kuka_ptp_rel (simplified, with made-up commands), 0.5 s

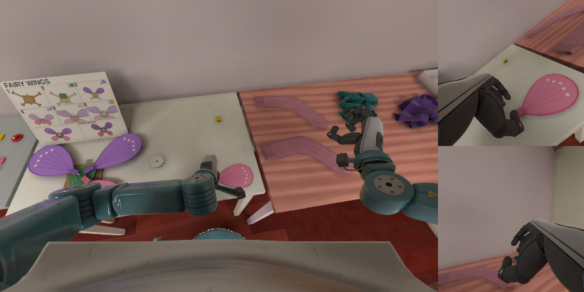R joints 42 83 -80 137 -42 -75 153, 468 -344 196, 79 20 -57, 55 -64 54, 17, tips 17 25 106, 17 70 108, 6 44 74. L joints 41 20 -82 122 -5 -99 92, 365 13 35, 2 -13 -99, -99 -13 0, 16, tips 17 -25 106, 17 -69 107, 6 -43 74. Torso joints 229. Base. Head 0 60. Camera 168 0 574, 50 0 -87, 0 -100 0

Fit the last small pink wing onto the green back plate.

R: GRIP(17.1)
L: PTP_REL {A1 -1.04, A2 -0.06, A3 -0.47, A4 -2.14, A5 -1.28, A6 1.84, A7 0.86}
L: GRIP(16.0)
